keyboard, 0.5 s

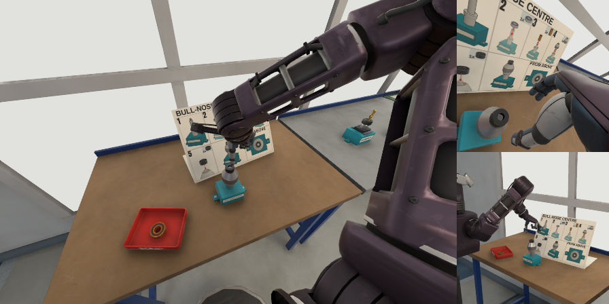R 22 305 333, 0 100 0, 29 0 96, 60, tips 13 3 105, 20 75 105, 5 75 105, -8 34 55, -18 34 49. Base. Camera 525, 0 67 74, 100 0 0

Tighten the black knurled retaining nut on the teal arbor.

> d41 r33 w1 q20 x1
